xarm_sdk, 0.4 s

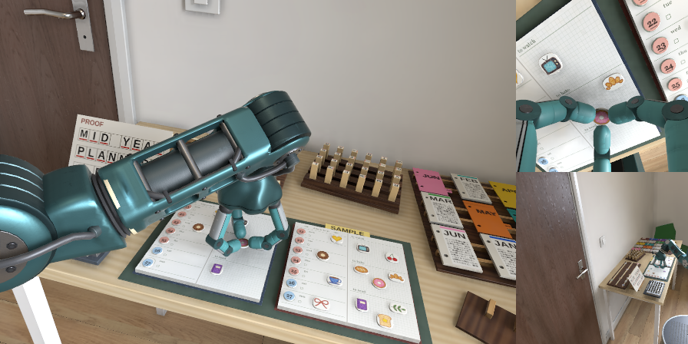R 346 -216 27, 0 0 -100, -89 -46 0, 17, tips 0 -17 136, 14 8 136, -14 8 136. Base. Camera -62 -282 410, 85 11 -51, 18 -98 8
arm.set_servo_cartesian([346.1, -216.1, 26.8, -179.9, 0.0, -62.9])
arm.set_gripper_position(96)
arm.move_thumb(0.0, -16.8, 136.3)
arm.move_index(14.3, 8.2, 135.6)
arm.move_middle(-14.3, 8.3, 136.1)
base.move(0.0, 0.0, 0.0)

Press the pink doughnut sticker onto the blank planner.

arm.set_servo_cartesian([347.4, -215.9, 11.7, -180.0, 0.0, -57.7])
arm.set_gripper_position(11)
arm.move_thumb(0.0, -12.7, 133.6)
arm.move_index(8.5, 5.4, 132.2)
arm.move_middle(-8.4, 5.3, 132.1)
base.move(-0.1, 0.0, 0.0)
